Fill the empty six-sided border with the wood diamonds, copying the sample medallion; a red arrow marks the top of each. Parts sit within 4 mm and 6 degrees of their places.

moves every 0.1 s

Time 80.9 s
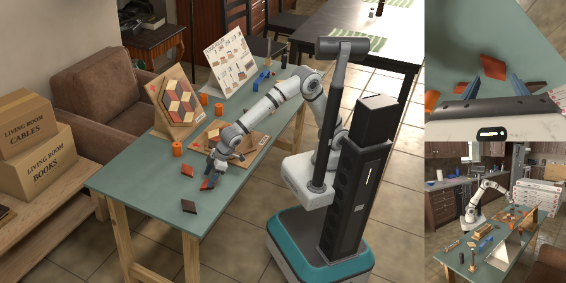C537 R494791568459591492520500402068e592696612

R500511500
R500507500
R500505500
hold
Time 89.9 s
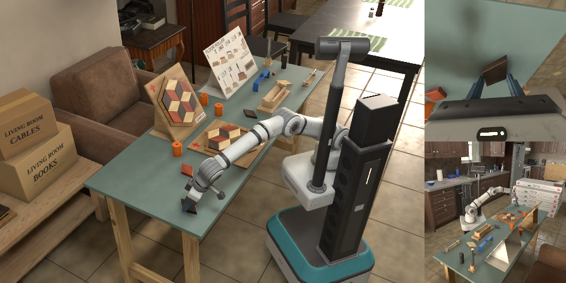C537 R475794536458590514468500405051e572729585

hold
hold
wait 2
R500494500
R501487501
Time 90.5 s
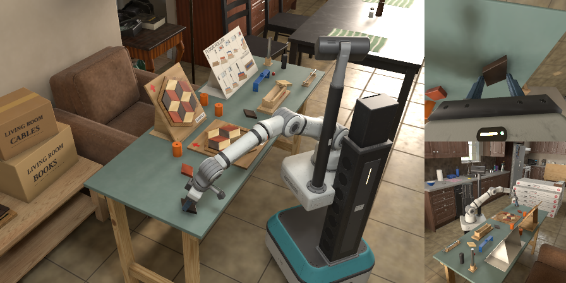C537 R475792536458590514468500405050e573728585

R504478507
R509474517500501500500
R519476535500502500500
R528484550500503500500
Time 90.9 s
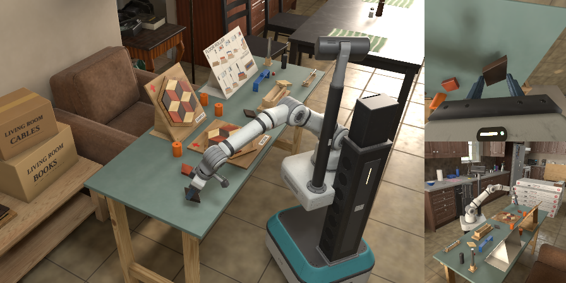C537 R480784546458589515467500406050e577719590

R533490560500504500500
R533494561500504499500
R533497561501504499500
R533498561501504499500
